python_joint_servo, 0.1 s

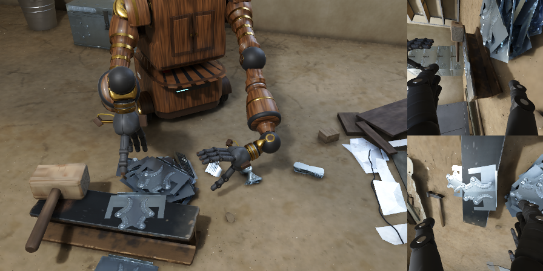R joints 45 23 86 17 -115 -157, 662 -421 302, 26 -8 -96, -85 46 -27, 126, tips 0 -86 139, 23 84 141, 0 83 141, -23 84 141. L joints 60 -15 2 74 -72 -114, 652 -167 149, -5 -96 -26, 2 26 -97, 126, tips 0 75 145, 23 -74 146, 0 -74 146, -23 -74 146. Torso joints 23. Camera 1569 -591 1004, -75 33 -57, 42 91 -2
right.servo_j([0.781, 0.410, 1.500, 0.302, -2.014, -2.736])
right.gripper.move(0.126)
right.move_thumb(0.000, -0.086, 0.139)
right.move_index(0.023, 0.084, 0.141)
right.move_middle(0.000, 0.083, 0.141)
right.move_ring(-0.023, 0.084, 0.141)
left.servo_j([1.050, -0.258, 0.040, 1.287, -1.251, -1.984])
left.gripper.move(0.126)
left.move_thumb(0.000, 0.075, 0.145)
left.move_index(0.023, -0.074, 0.146)
left.move_middle(0.000, -0.074, 0.146)
left.move_ring(-0.023, -0.074, 0.146)
torso.move(0.023)

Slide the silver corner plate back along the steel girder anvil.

finish()
